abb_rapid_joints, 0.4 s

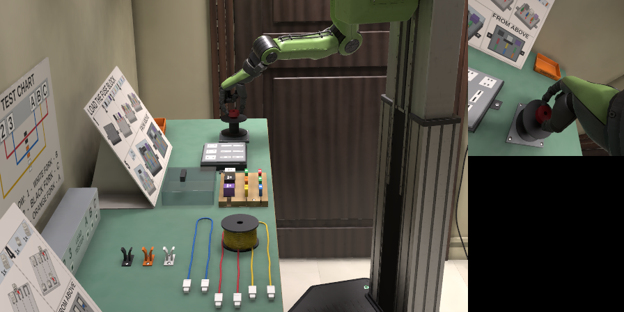R joints -24 30 122 -68 49, 352 -316 894, -1 0 -100, 87 -49 0, 13, tips 4 26 125, 26 65 125, 6 44 70, -11 41 62. Torso joints 835. Base. Camera 792 1608 1527, -21 -91 -37, -97 23 -2
MoveAbsJ [-24.1,29.9,121.6,-68.4,48.9], vmax, fine, tool0;
g_MoveTo 13.4;
Set_thumb [4.4,26.0,124.6];
Set_index [26.0,64.8,124.9];
Set_middle [6.2,44.1,70.4];
Set_ring [-10.6,41.5,62.5];
Set_torso [834.5];
Set_base [0.0,0.0,0.0];

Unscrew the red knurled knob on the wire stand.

MoveAbsJ [-24.0,29.9,121.4,-68.3,48.9], vmax, fine, tool0;
g_MoveTo 5.9;
Set_thumb [-4.1,31.0,124.5];
Set_index [34.3,62.5,124.7];
Set_middle [6.2,44.1,70.5];
Set_ring [-10.6,41.4,61.7];
